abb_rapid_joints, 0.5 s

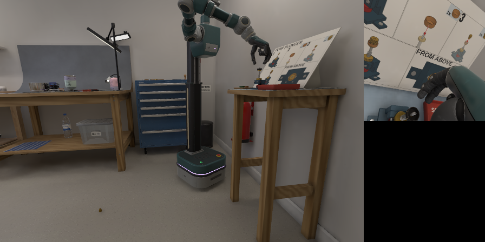R joints 107 42 -126 101 -102 29 -149, 582 -87 1011, 0 0 -100, 79 61 1, 34, tips 15 22 124, 23 71 126, 6 72 125, -10 41 66, -22 39 60. Torso joints 780. Base. Camera 1120 -1023 884, -79 57 -20, 59 81 -2
MoveAbsJ [106.9,41.9,-126.1,101.2,-101.8,29.1,-149.3], vmax, fine, tool0;
g_MoveTo 34.4;
Set_thumb [14.9,22.3,124.2];
Set_index [23.3,71.5,125.7];
Set_middle [6.1,71.9,125.5];
Set_ring [-10.1,40.6,65.8];
Set_little [-21.5,39.1,59.7];
Set_torso [780.1];
Set_base [0.0,0.0,0.0];

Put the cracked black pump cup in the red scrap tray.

MoveAbsJ [103.3,41.4,-125.3,101.6,-114.1,30.9,-134.4], vmax, fine, tool0;
g_MoveTo 34.6;
Set_thumb [15.0,22.2,124.2];
Set_index [23.3,71.6,125.7];
Set_middle [6.1,72.3,125.4];
Set_ring [-10.3,40.6,65.4];
Set_little [-21.3,39.2,59.8];
